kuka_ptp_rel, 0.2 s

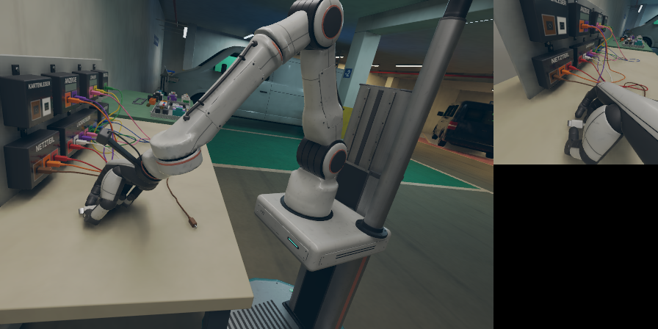R joints -8 21 120 -89 51 158, 662 -77 849, 54 -2 -84, -4 -100 0, 12, tips 24 42 155, 25 90 157, 9 62 104, -14 57 93, -30 55 84. Torso joints 448. Base. Camera 647 534 1210, -50 -80 -31, -86 47 18

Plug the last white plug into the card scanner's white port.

PTP_REL {A1 -0.18, A2 -1.48, A3 2.01, A4 -0.42, A5 -0.03, A6 0.79}
GRIP(10.9)
SET_thumb({thumb_x -0.2, thumb_y 1.0, thumb_z -0.4})
